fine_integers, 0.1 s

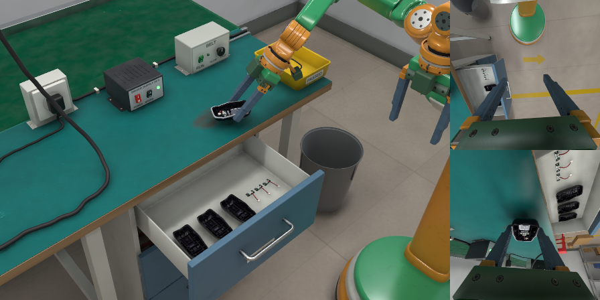R 369 -451 202, 53 -26 -81, 46 89 2, 52. L 274 -53 352, 0 0 -100, 0 100 0, 80. Camera 1041 244 961, -50 -54 -68, -75 66 2
36927,-45072,20157,6115,24477,-1732,5177,27449,-5317,35235,-3,-31391,-39,8000

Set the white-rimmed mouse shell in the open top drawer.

36561,-43043,21900,7561,24254,-2079,4819,27419,-5278,35251,-4,-31407,-13,8000
